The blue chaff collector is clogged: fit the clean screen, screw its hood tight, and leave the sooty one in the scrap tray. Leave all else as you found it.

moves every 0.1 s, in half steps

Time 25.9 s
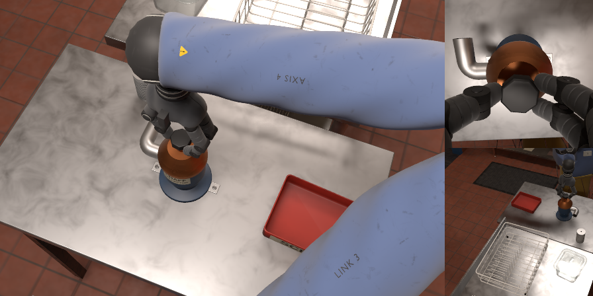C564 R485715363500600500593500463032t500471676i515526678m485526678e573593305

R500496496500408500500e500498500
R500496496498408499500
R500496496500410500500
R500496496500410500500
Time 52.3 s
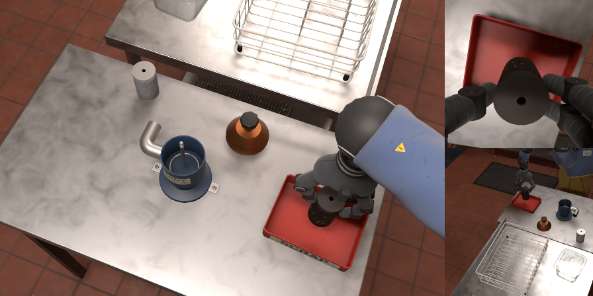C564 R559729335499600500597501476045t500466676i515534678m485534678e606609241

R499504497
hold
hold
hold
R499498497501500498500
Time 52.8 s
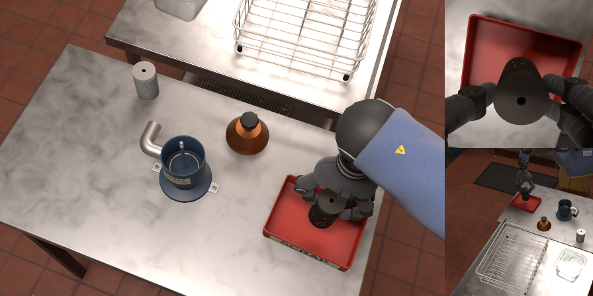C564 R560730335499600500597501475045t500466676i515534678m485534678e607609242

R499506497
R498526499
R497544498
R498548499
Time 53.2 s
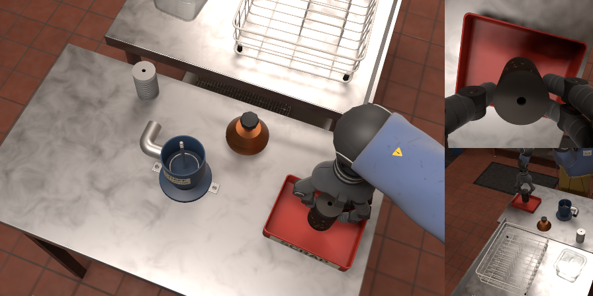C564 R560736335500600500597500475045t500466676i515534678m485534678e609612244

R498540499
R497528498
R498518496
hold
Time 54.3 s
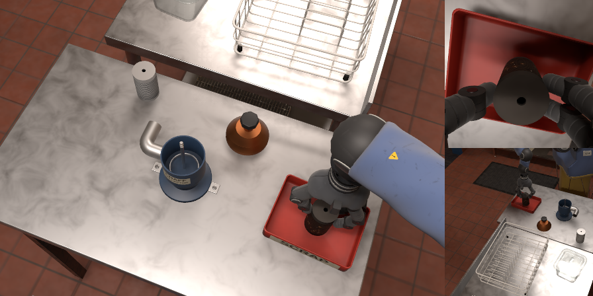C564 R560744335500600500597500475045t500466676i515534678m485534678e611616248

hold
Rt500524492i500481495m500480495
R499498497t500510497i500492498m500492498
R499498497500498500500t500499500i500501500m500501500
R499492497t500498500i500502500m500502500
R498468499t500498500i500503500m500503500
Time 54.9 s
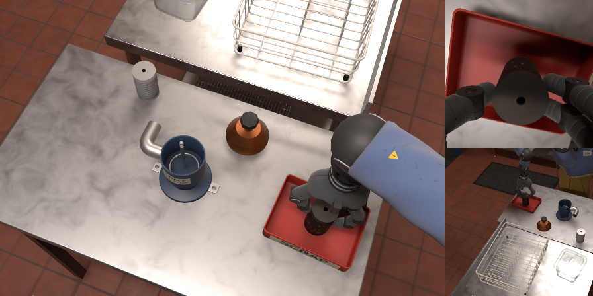C564 R560744335500600500597500476049t500464676i515535678m485536678e611616248

R496442500t500497500i500504500m500504500
R484434507500494500500t500489500i500510500m500510500
R472440521500488500500t500484500i500514500m500514500
R452450540498486499500i500512500
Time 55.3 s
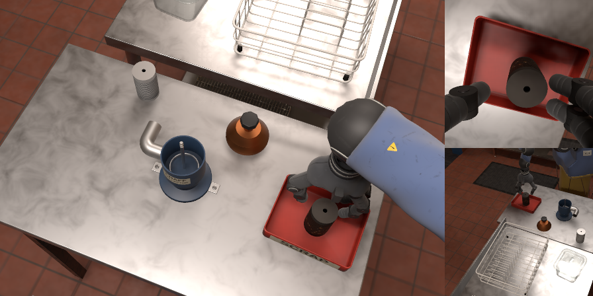C564 R557731338500600501598500480069t500454676i515545678m485546678e607610246

R437460554497484501500
R430470559499484502500
R431476557499484502500e493506586
R433480554500484500500e491506585
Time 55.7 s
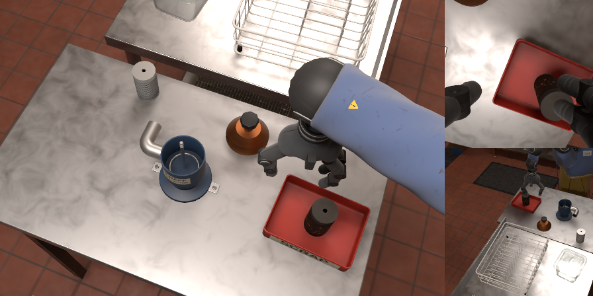C564 R542724350501600500600499492082t500447676i515551678m485552678e604608265

R433484554502484501500e478494579
R433488554501484503500e468482574
R433488554501484503500e461480572
R433490554502484501500
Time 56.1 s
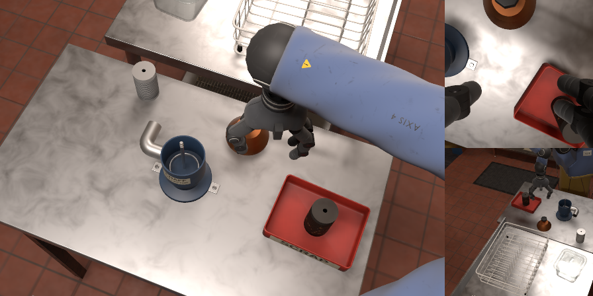C564 R527721363501600499600499505082t500447676i515552678m485552678e594602283

R434490557502486501500
R431492557501484503500e454488568
R429494561502484504500e460500571
R424496565503482502500e449494574
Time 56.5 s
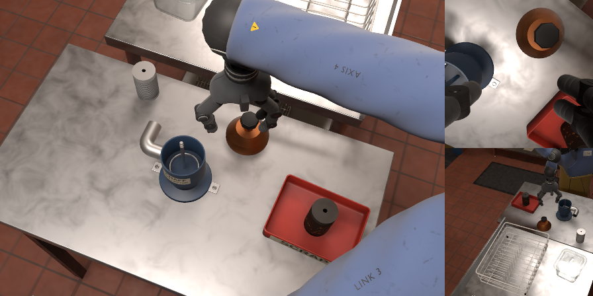C564 R511720376501600499599499517082t500447676i515552678m485552678e581597299

R421496566502482501500
R419498567501482503500
R419498567501482503500
R420500568503482502500e440510574
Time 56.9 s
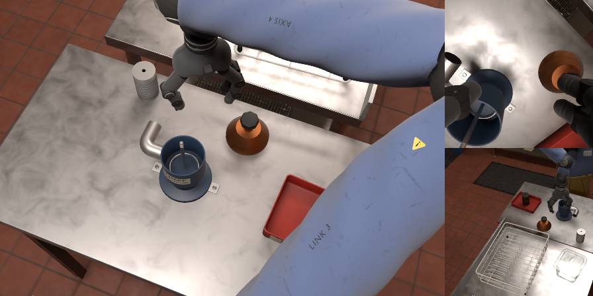C564 R493720391501600499595500531082t500447676i515552678m485552678e563592316

R420504568503482502500e451526578
R423508567502480501500e455536580
R422508569502480501500e459552585
R423510567502482501500e466568589
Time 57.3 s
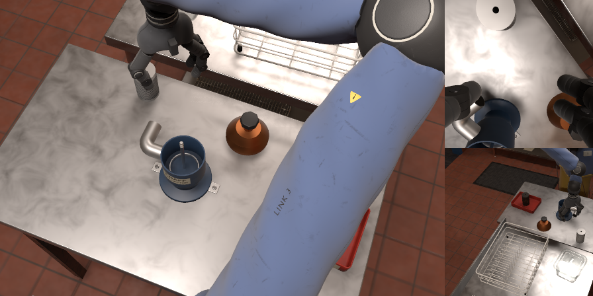C564 R475722407501600499589500545082t500447676i515552678m485552678e550599334

R427514560502484501500e460560579
R436520551503486502500e450534557
R450520540503488502500e457526544
R465520526502490501500e479538541
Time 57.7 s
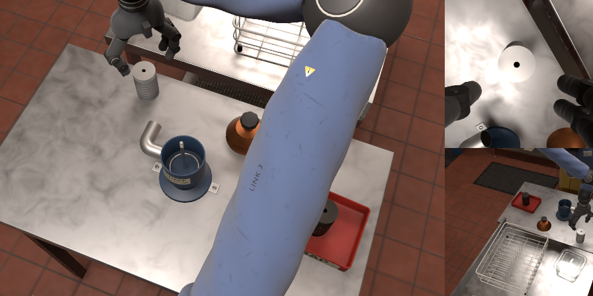C564 R461726419501600500584500555082t500447676i515552678m485552678e539607347

R480518514502494501500e497538530
R493510505e503524515
hold
hold
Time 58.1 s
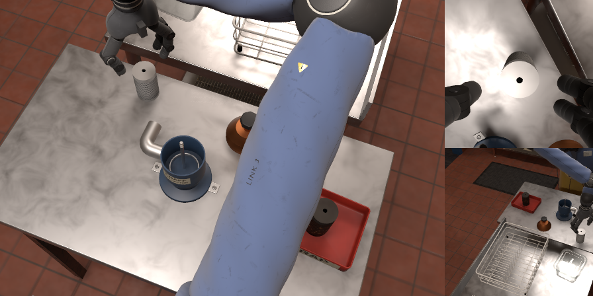C564 R459729421500600500582500557082t500447676i515552678m485552678e539612351

hold
hold
R501518498t500506500i500495500m500495500
R501538498
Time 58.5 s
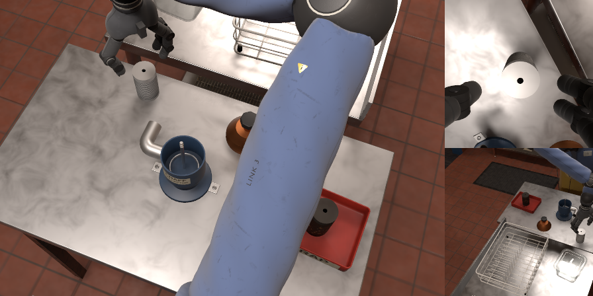C564 R459731421500600500582500557081t500448676i515551678m485551678e539613351

R499550497i500495500m500495500
R498552496t500505500i500495500m500495500
R498544495t500505500i500495500m500495500e504532518
R499530497i500495500m500495500
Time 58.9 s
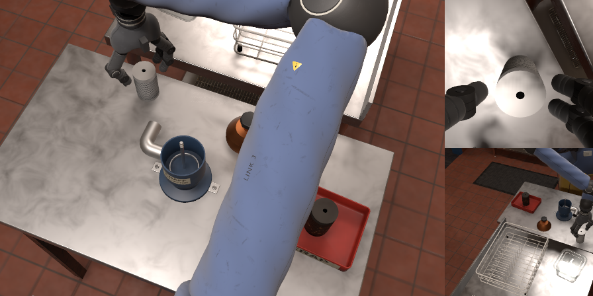C564 R459742421500600500582500557067t500455676i515544678m485545678e538618355

R499514497t500504500i500495500m500495500
Rt500504500i500495500m500495500
Rt500504500i500495500m500495500
Rt500504500i500495500m500495500
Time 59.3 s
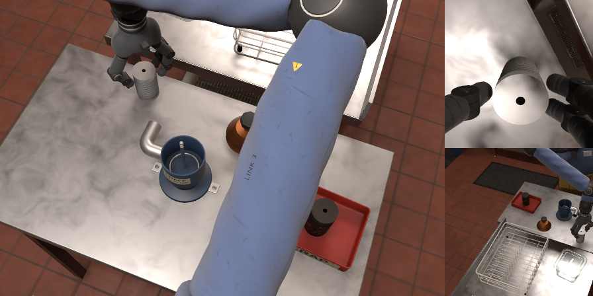C564 R459745421500600500582500557057t500460676i515539678m485539678e539619355

Rt500504500i500495500m500495500
Rt500504500i500495500m500495500
R499496497t500504500i500495500m500495500
Rt500505499i500496499m500496499
Rt500516496i500488497m500488497
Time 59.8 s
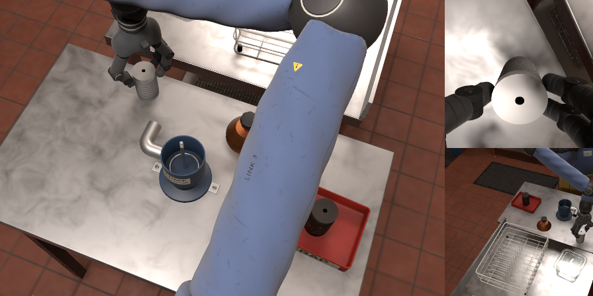C564 R459744421500600500582500557049t500463676i515534678m485534678e539619355

R499494497t500527491i500481494m500480494
R499476497t500529490i500479494m500478494
R499456497t500529490i500477494m500477493
R498434496e498478487
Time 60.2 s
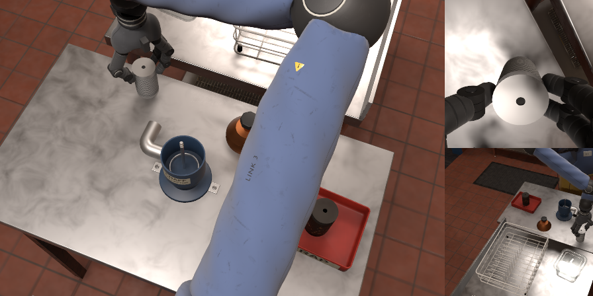C564 R459740421500600500582500557046t500465676i515533677m485534678e539616354

R498420496e498472483
R500416491e501468478
R505420482e505468475
R513422464e518470469
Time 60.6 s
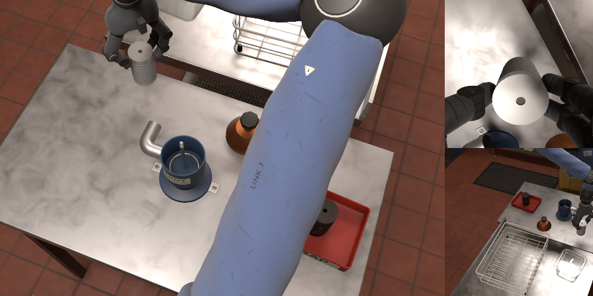C564 R460723419500600501582500557046t500465676i515533678m485534678e541609348

R521424447
R527432432
R530438423
R533444417e553486452
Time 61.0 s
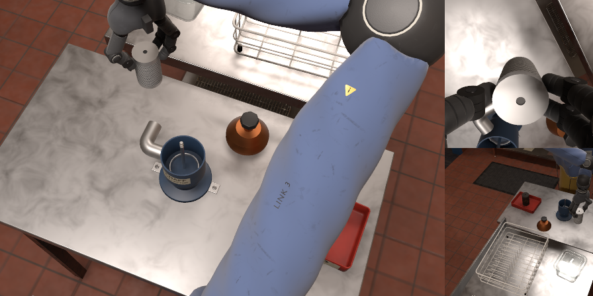C564 R466708405500600501582500557046t500465676i515533678m485534678e551602336

R532450415e554494453
R535458414e555496451
R535462410e556498449
R534466407e558504450
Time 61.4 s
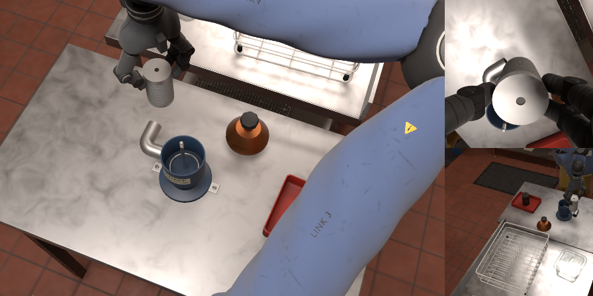C564 R474698387499600501582500557046t500465676i515533678m485534678e565600324

R536472408e557510452
R536482412e555516455
R532494419e550518460
R524516438e533502461
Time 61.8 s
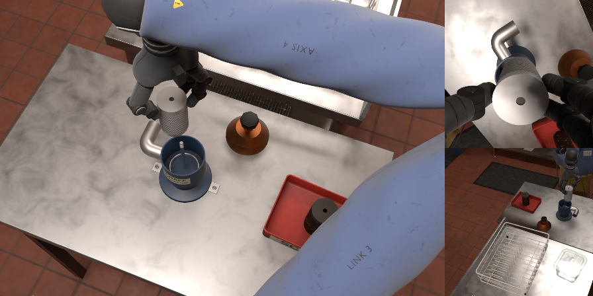C564 R482695368499600501582500557046t500465676i515533678m485534678e578603313

R516538456e512484463
R505558475e493472471
R499574490e491484492
R499574497
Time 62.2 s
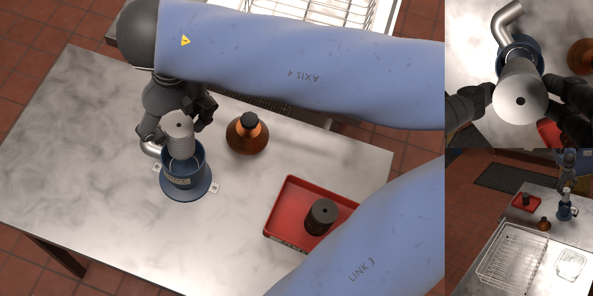C564 R485705362500600500582499557046t500465676i515533678m485534678e577598307

R501566498
R502552497
R500534496
R496514495
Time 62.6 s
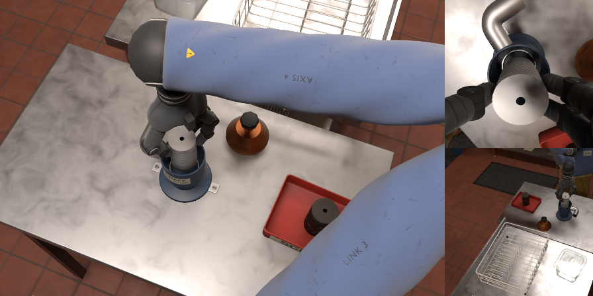C564 R485720362500600500582500557046t500465676i515533678m485534678e577602312

R496502495
hold
hold
R498498499
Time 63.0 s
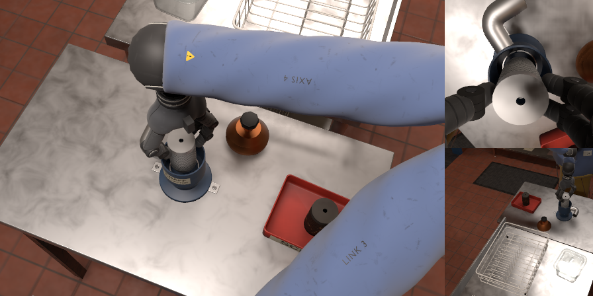C564 R485721362500600500582500557046t500465676i515533678m485534678e577602312

R497502501
R497504501
R497504498
R498504496
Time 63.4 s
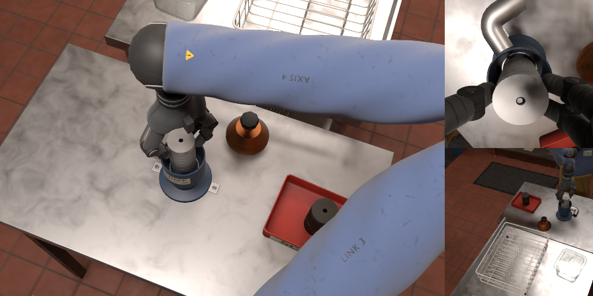C564 R485722363500600500582500557046t500465676i515533678m485534678e577602313

R499504497
R499504497
R499506497
R498504499
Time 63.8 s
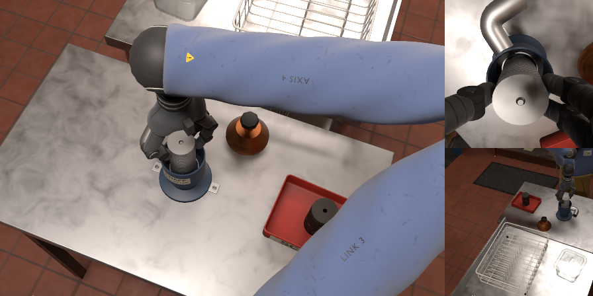C564 R485724362500600500582500557046t500465676i515533678m485534678e577603314

hold
hold
R498506499
R498514499
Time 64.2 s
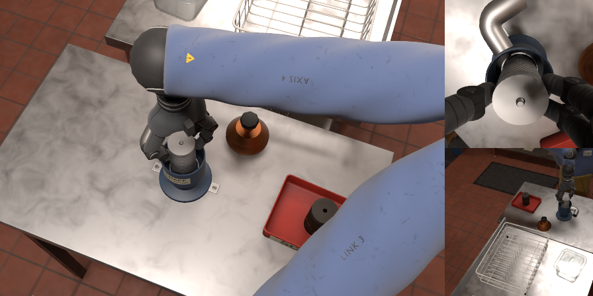C564 R485725362500600500582500557046t500465676i515533678m485534678e577603315

R498518499
R498516499
R498512499
R497508498
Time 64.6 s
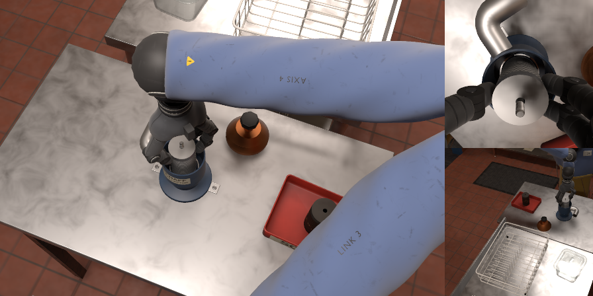C564 R485729362500600500582500557046t500465676i515533678m485534678e576605317

R497506498
R498504499
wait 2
Rt500514496i500488497m500488497
Rt500499500i500499500m500499500
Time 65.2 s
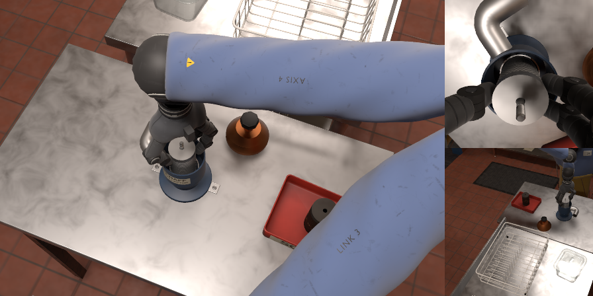C564 R485730362500600500582500557046t500465676i515533678m485534678e576605317

Rt500499500i500501500m500501500
R498496499t500498500i500503500m500503500
R499472497t500497500i500504500m500504500e510502490
R499444497t500492500i500509500m500508500e511492476
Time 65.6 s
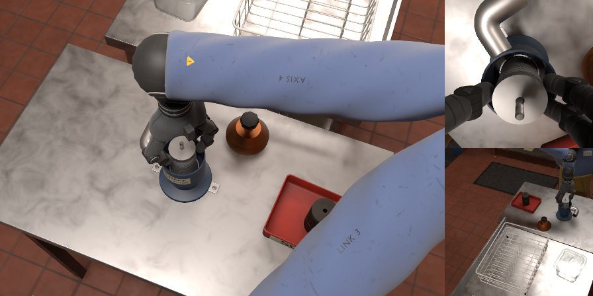C564 R485728363500600500582500557052t500462676i515536678m485537678e577605316

R501432498500502500500t500490500i500510500m500509500e508484470
R507434504500504500500t500493500e508486470
R522446517500508500500e515496474
R542460531498510499500t500499501e519504479
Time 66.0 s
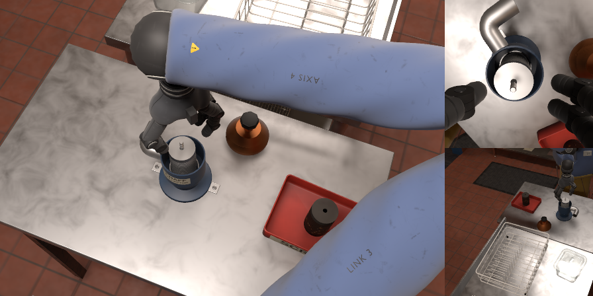C564 R487714365499600501584500554070t500453676i515545678m485545678e579601309

R559474542498512499500e512494475
R570484551501514498500e505486471
R575492554501514498500
R575504554501514498500
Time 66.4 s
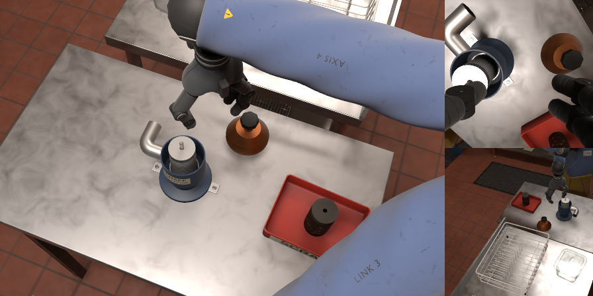C564 R502711376499600499589501545071t500452677i515546678m485546678e582601303

R573520553502514497500e498494495
R566530549502514497500e493490501
R552536538502512497500
R542546528501512498500
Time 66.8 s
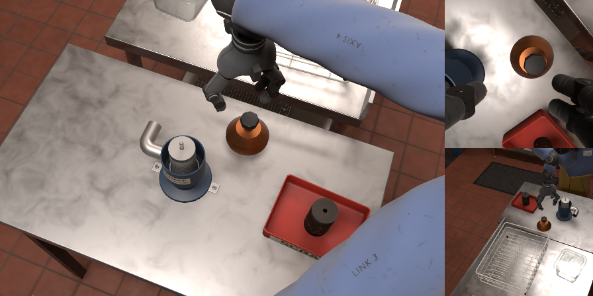C564 R516716387499600499593501537071t500452677i515546678m485546678e583601304

R529552518503510499500
R517554510504508498500
R506548501501506498500
R498538499
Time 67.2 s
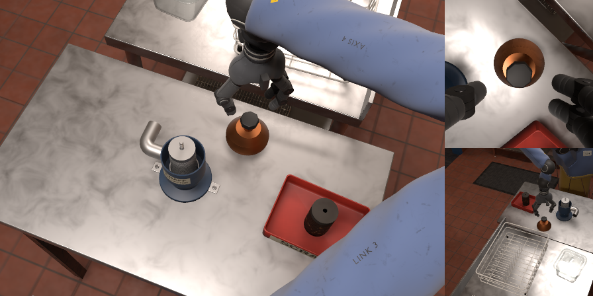C564 R522729391500600499596500529071t500452677i515546678m485546678e585607308

R499520497
R499504497503500499500
hold
hold
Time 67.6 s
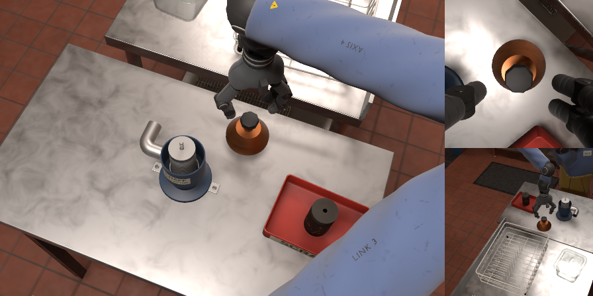C564 R522732391500600500596500529071t500452677i515546678m485546678e586608309

R498514496t500504500i500496500m500496500
R498534496t500505500i500495500m500495500
R499542497t500505500i500495500
R499544497t500505500i500495500m500495500
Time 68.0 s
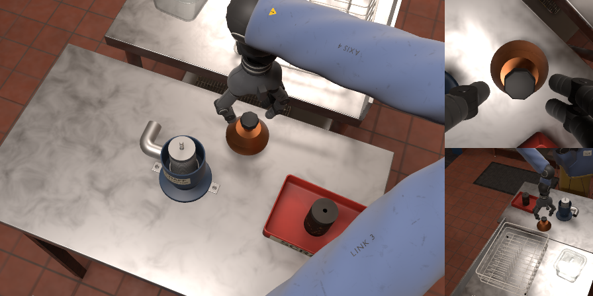C564 R522739391500600500596500529063t500457677i515542678m485542678e586611312

R499536497t500505500i500495500m500495500
R498524496t500505500i500495500m500495500
R498510495t500506500i500495500m500495500
Rt500506500i500495500m500495500
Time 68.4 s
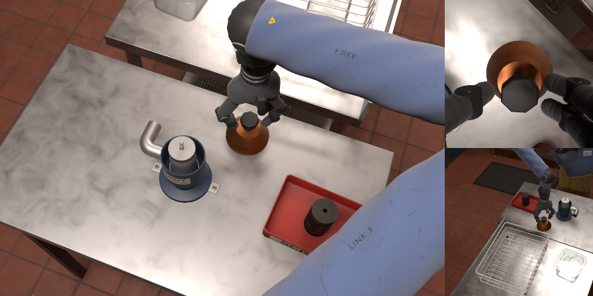C564 R522745391500600500596500529051t500463677i515536678m485536678e586614314

R499496497t500506500i500495500m500495500
Rt500506500i500495500m500495500
Rt500506500i500495500m500495500
Rt500501500i500495500m500495500
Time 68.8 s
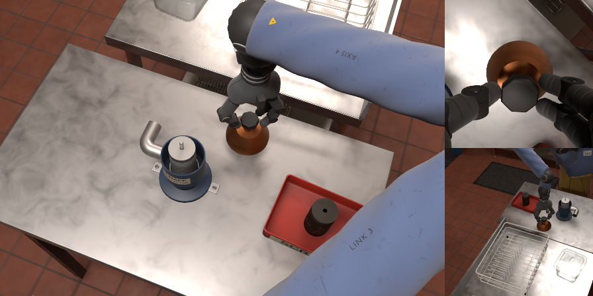C564 R522745391500600500596500529038t500470677i515530678m485530678e587614314

Ri500495500m500495500
Rt500506498i500497499m500497499
Rt500518494i500490497m500490497
R498494496t500528489i500482494m500483494
R499478497t500530488i500479493m500479493
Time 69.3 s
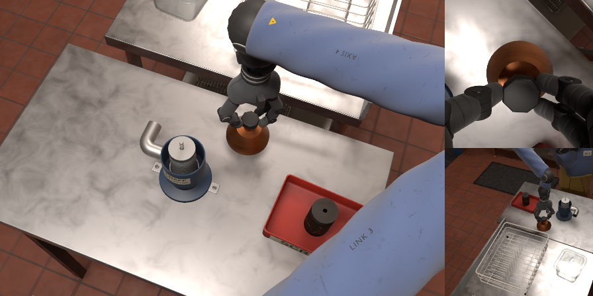C564 R522745391500600500596500529032t500473676i515528678m485528678e587614314

R498456499i500478492m500478492e502494488
R497432498
R498416496
R498410496500498500500
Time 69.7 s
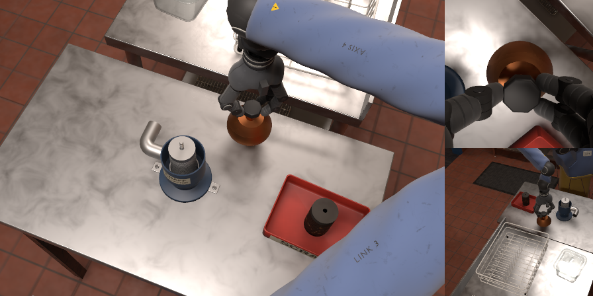C564 R522730391500600501596500529032t500473676i515528678m485528678e586609309

R493414496500496500500
R484418488498492499500
R472420480498490499500
R459422470498488499500e482466479
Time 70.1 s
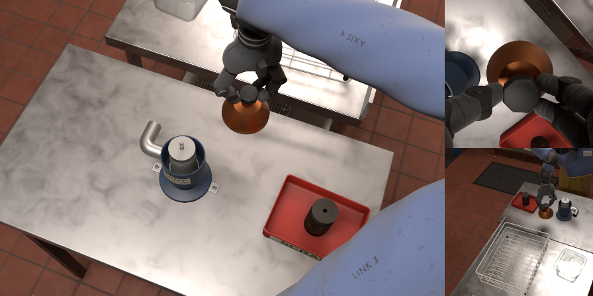C564 R518712387500600500594500535032t500473676i515528678m485528678e582600302

R449426460500488500500
R443432454500488500500
R436440450498486499500
R431450447498486499500
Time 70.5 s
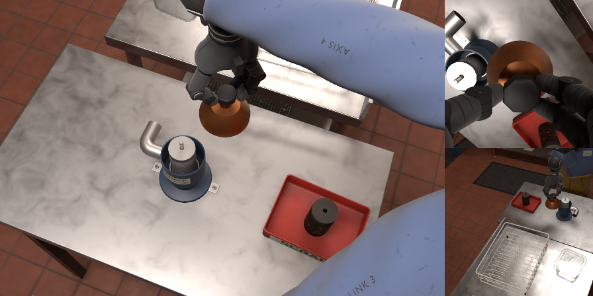C564 R507700379500600501590499544032t500473676i515528678m485528678e577591296

R428460445497488501500
R429474446499488502500
R435490449499490502500e491494504
R445508455499490502500e497504514
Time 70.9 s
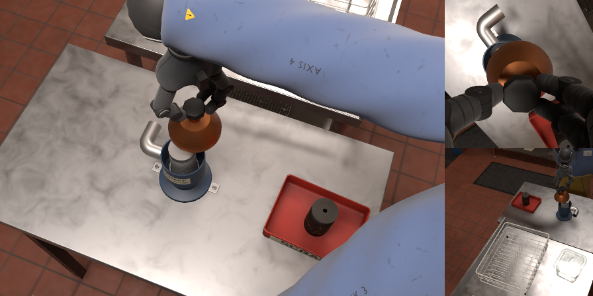C564 R492694367501600501586499551032t500473676i515528678m485528678e573586294

R455526465499490502500
R472542477499492502500
R485550487499494502500
R492544493
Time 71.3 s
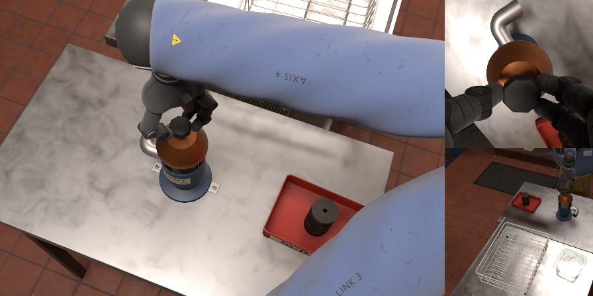C564 R485703362501600501582499557032t500473676i515528678m485528678e571587299

R498534495
R498516495
hold
hold
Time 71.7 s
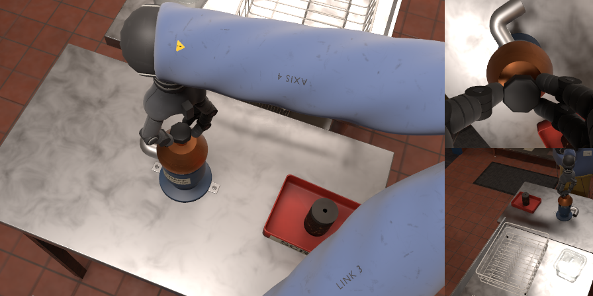C564 R485708362500600500582500557032t500473676i515528678m485528678e572589301

hold
R497500501
R497504501
R498506499
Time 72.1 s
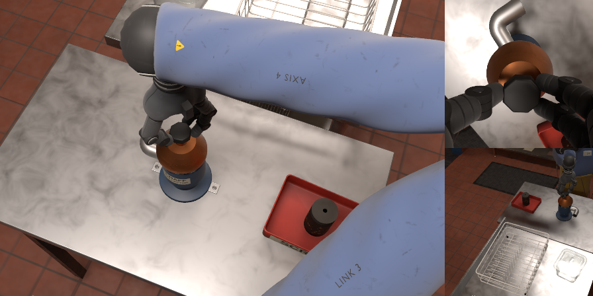C564 R485709362500600500582500557032t500473676i515528678m485528678e572590302

R499504497
R498504496
R498504496
R499504497
